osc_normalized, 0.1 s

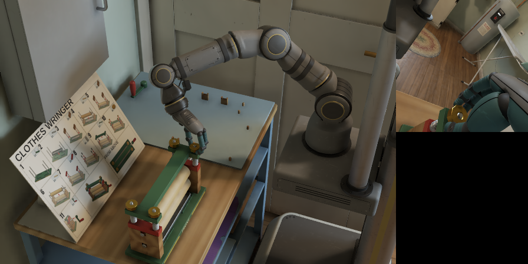R 373 289 189, -3 0 -100, -91 41 2, 23, tips 12 21 104, 18 56 105, 3 57 105. Base. Camera -84 1377 1249, 29 -70 -65, -93 -37 -1

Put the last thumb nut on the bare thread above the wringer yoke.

[0.000, 0.005, 0.003, 0.001, -0.007, -0.326, 0.81, 0.000, 0.000, 0.000, 0.000, 0.000, 0.000, 0.000, 0.000, 0.000, 0.000, 0.000, 0.000]
